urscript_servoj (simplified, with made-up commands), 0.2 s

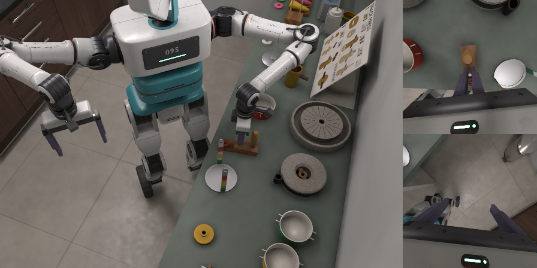R joints -9 114 29 114 -61 97 -147, 346 -372 269, 0 0 -100, 0 -100 0, 128. L joints 99 46 -107 119 -90 78 -48, 389 178 63, 0 0 -100, 86 -50 0, 11. Torso joints 391. Base. Camera 1059 -252 1197, -54 21 -81, 37 93 0
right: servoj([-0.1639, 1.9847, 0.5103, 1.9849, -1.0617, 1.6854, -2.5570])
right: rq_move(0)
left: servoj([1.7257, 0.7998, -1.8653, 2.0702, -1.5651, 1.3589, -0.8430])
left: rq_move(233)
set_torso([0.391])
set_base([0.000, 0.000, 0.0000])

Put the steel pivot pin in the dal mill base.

right: servoj([-0.1629, 1.9837, 0.5100, 1.9857, -1.0622, 1.6859, -2.5567])
left: servoj([1.7388, 0.8027, -1.8547, 2.0735, -1.5484, 1.3726, -0.8449])
left: rq_move(255)
set_base([0.000, 0.000, -0.0005])
